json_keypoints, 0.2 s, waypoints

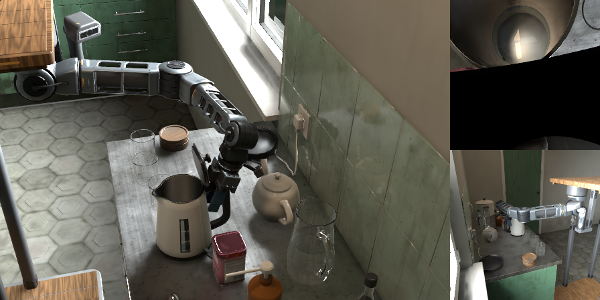R 731 -410 121, -37 -3 -93, -6 100 0, 28. Camera 461 -1525 1114, 22 79 -58, 97 -26 1
{"arm": {"points": [775.5, -407.0, 232.1, 732.8, -434.2, 120.7, 729.8, -385.9, 120.5]}}

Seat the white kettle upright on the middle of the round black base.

{"arm": {"points": [772.5, -407.9, 259.8, 730.2, -420.8, 147.8, 728.9, -400.9, 147.8]}}
